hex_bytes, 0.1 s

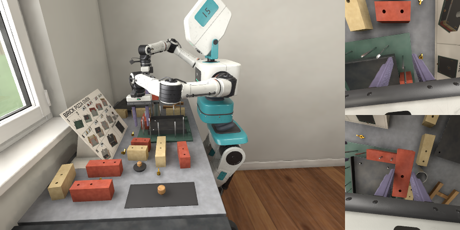R -175 309 1196, -1 100 0, -4 0 100, 44. L -186 430 952, 0 100 0, -100 0 -2, 55. Base. Camera 521, -1 37 93, 100 3 0

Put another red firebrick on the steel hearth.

7B27FF826800800800BC5800800800800800800923800800800
